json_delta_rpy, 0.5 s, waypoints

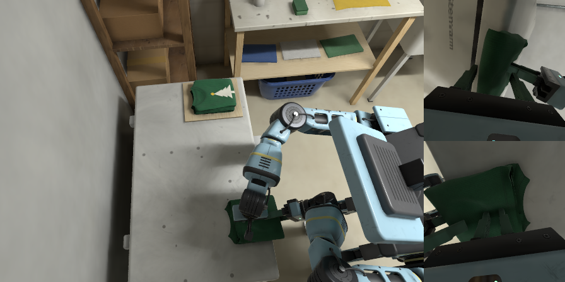R 559 -13 872, -1 0 -100, 100 1 -1, 20. L 473 -13 854, 88 1 -48, 48 2 88, 72. Base. Camera 684 229 1940, -2 -48 -88, -100 9 -3

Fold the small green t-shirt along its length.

{"right": {"position": {"x": 0.0, "y": 0.0, "z": -0.8}, "rotation": {"roll": 0.1, "pitch": 0.0, "yaw": 0.0}}, "left": {"position": {"x": -4.2, "y": 0.1, "z": 7.2}, "grip": 0.39}, "base": {"forward": 0.1, "left": 0.0, "turn_left": 0.0}}
